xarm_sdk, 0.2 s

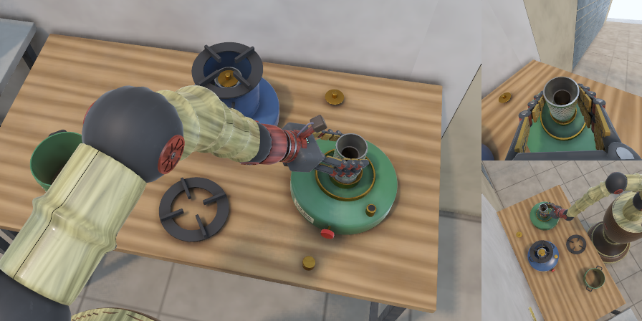R 670 -247 173, 52 -62 -59, -76 -65 0, 66. Camera 54 -287 1151, 45 22 -86, 37 -93 -5
arm.set_servo_cartesian([670.0, -247.3, 173.0, -179.5, -54.0, -50.2])
arm.set_gripper_position(425)

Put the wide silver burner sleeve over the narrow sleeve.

arm.set_servo_cartesian([670.0, -247.8, 168.6, -179.5, -54.1, -50.1])
arm.set_gripper_position(364)
